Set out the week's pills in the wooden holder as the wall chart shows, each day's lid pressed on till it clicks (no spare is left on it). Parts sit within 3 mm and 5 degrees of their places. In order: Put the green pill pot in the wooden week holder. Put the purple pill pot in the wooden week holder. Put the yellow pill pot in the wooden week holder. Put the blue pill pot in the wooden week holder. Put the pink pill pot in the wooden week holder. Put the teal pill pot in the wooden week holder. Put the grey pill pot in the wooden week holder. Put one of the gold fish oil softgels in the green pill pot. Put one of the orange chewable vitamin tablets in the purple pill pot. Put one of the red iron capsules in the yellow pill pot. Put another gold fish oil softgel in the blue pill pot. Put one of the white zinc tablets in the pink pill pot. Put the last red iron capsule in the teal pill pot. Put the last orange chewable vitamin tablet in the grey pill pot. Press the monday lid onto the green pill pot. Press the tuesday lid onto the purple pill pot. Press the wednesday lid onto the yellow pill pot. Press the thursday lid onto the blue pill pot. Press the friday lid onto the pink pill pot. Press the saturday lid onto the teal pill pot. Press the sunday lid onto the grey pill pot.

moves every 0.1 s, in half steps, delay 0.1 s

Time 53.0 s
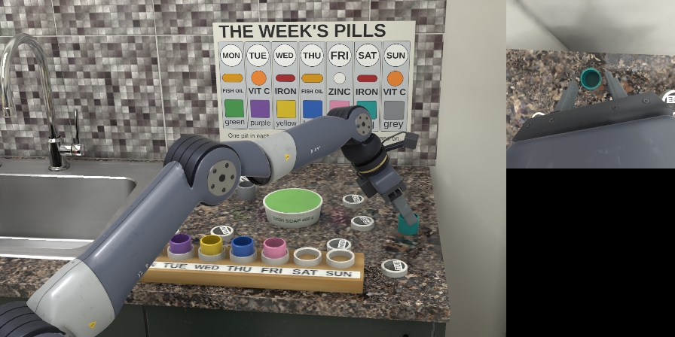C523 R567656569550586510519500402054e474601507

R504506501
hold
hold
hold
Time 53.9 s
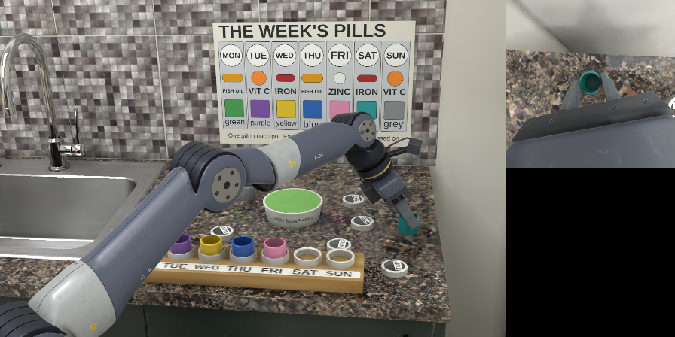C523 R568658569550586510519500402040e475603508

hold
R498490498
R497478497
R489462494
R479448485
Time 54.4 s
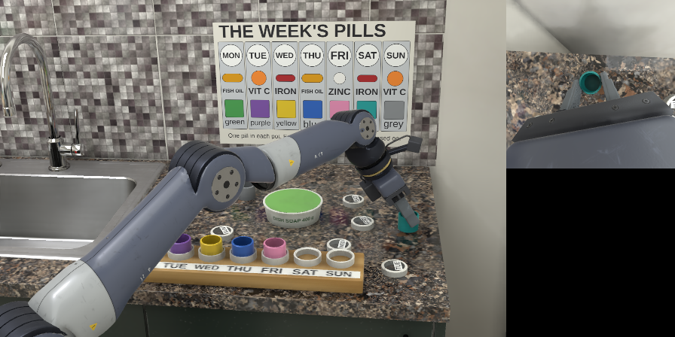C523 R568656569550586510519500402039e475602507

R463442471
R445448459
R431454450
R424462444
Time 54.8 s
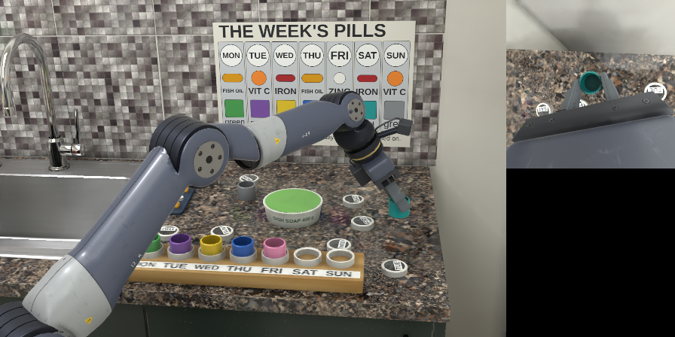C523 R561645564551586510519500402039e468588502

R424470444
R425478443
R423482442
R423486442
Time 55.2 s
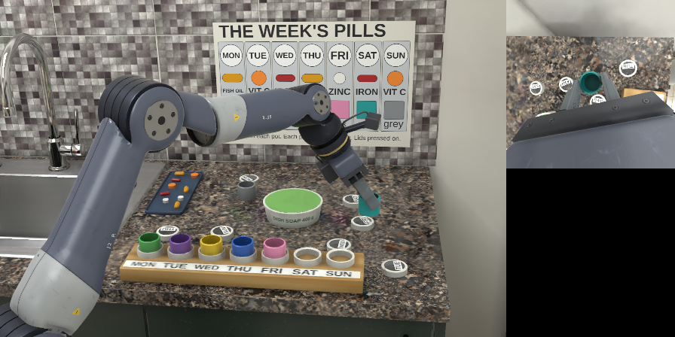C523 R544639552551585510519500402039e454569490

R423492442
R421498442
R428504447
R438508454
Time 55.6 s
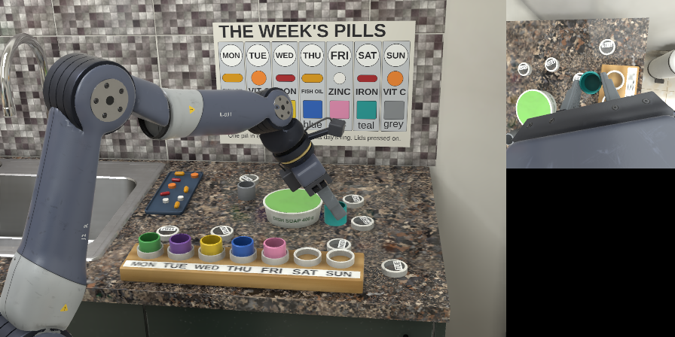C523 R527637539551586510519500402039e440559478

R454512465
R470512477
R484510488
R493504494
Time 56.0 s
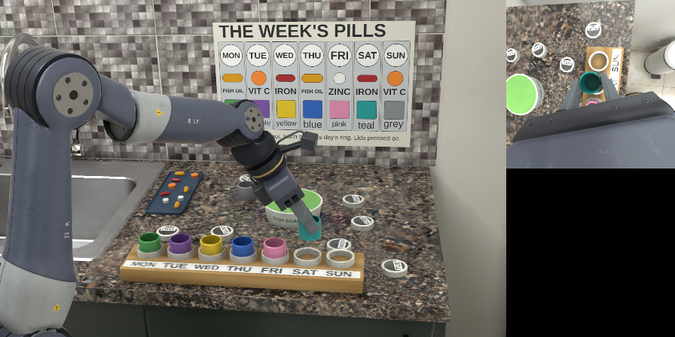C523 R516639531551586510519500402039e432555471

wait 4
R500500500
hold
R500500500
hold
hold
R500510498
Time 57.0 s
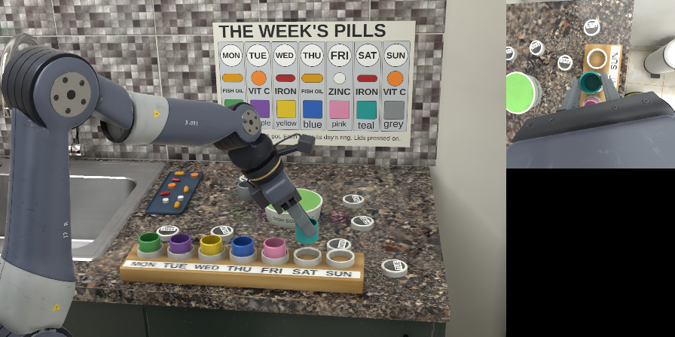C523 R515640531550586510519500402039e432555471

R500522498
R500530498
R500530500
R500530500
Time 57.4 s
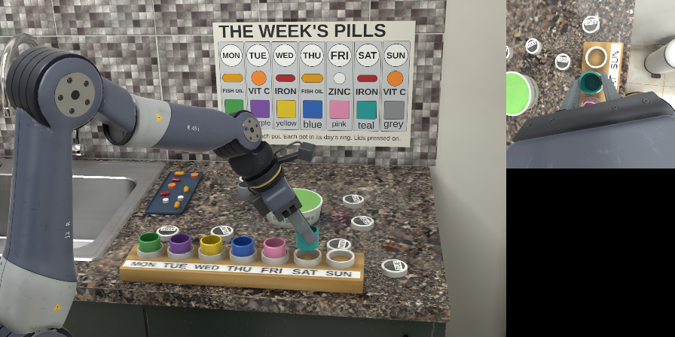C523 R516645530550586510519500402039e433556473

R498528500
R498520500
R500514498
hold
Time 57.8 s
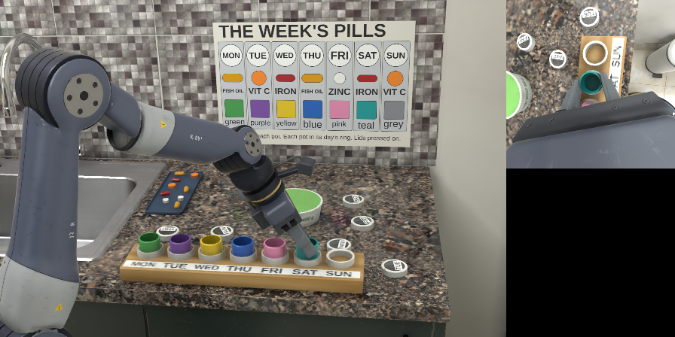C523 R515651531550586510519500402039e435556474

hold
R500504498500500500515
hold
hold
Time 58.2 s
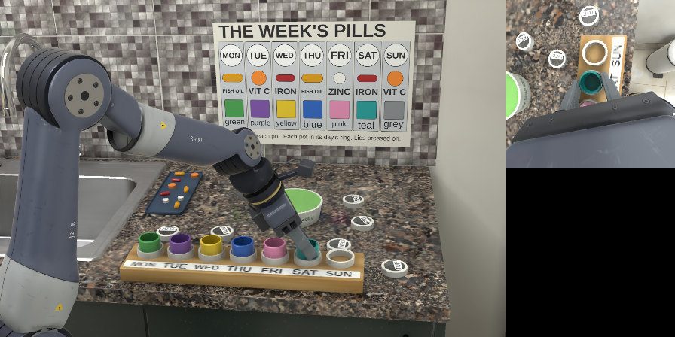C523 R515651531551586510519500402046e435556474

hold
R498496500
R498484500
R500468500
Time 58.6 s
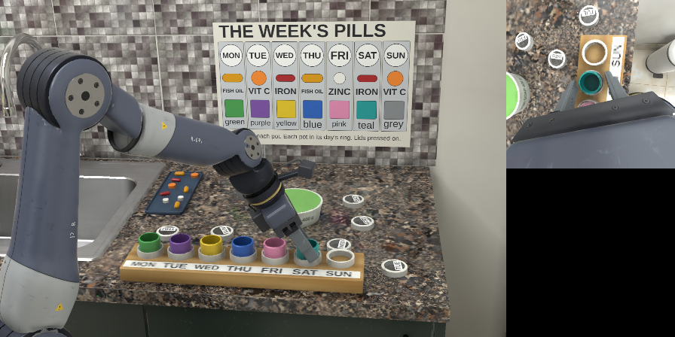C523 R515651530551586510519500402054e435556474

R497448505
R493436515500502502500
R482438543499500504500
R472448572499500504500
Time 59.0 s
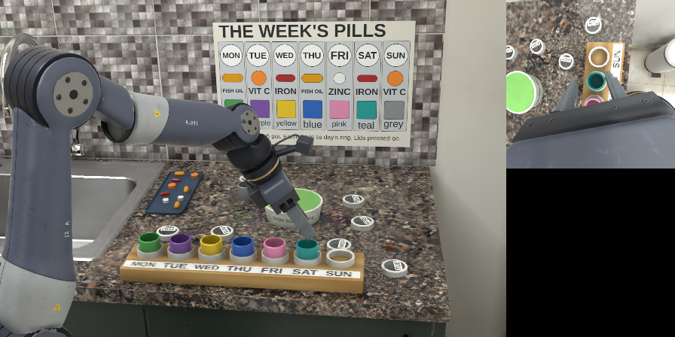C523 R514639533550586510518500402054e432555472

R466466589499500504500
R463484594499500504500
R463498596499500504500
R462504598499500506500
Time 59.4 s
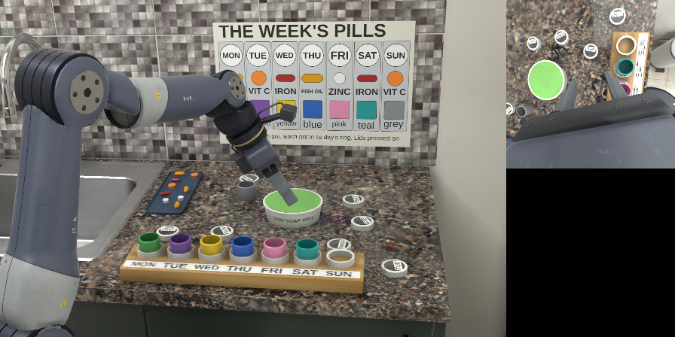C523 R507633553548588509518500402054e433557480

R462508598
R460512598501500504500
R461516594501500506500
R463520594501498506500
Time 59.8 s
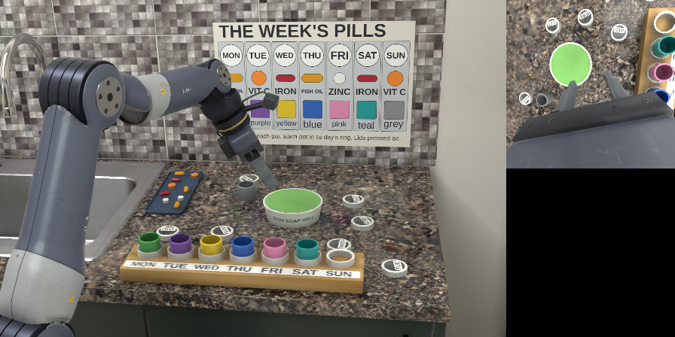C523 R498635574544589508518500402054e435564494

R463522594499498504500
R463524592499500504500
R463528592501500504500
R466530589501500504500
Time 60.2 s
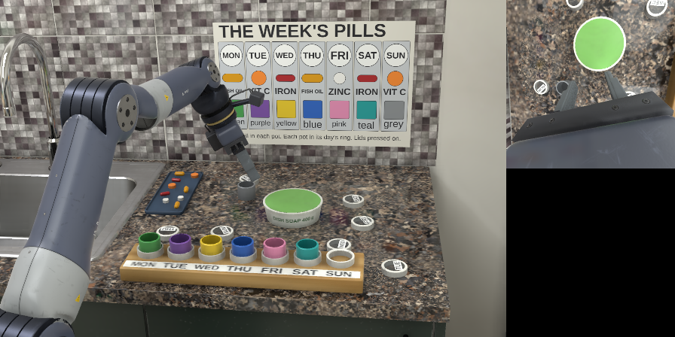C523 R490640595541591507518499402054e437576511

R469530577
R477528560502500502500
R485520542
R490516528
